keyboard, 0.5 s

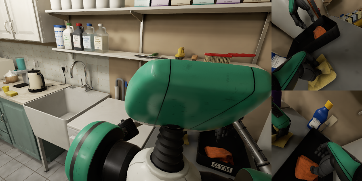R 473 533 668, 0 100 0, 44 0 90, 42, tips 15 18 125, 21 75 126, 4 75 125, -13 76 121, -28 78 109. L 309 629 794, 2 100 0, -96 2 27, 2, tips 16 -37 124, 21 -55 126, 4 -52 126, -12 -47 122, -28 -49 109. Base. Camera 1510, 1 37 93, 100 -3 0

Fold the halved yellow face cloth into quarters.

L> d6 r2 s1 k2 l8 z45 thumb -7 67 24 index 0 -53 12 middle -1 -40 6 ring 1 -25 0 little 1 -28 0
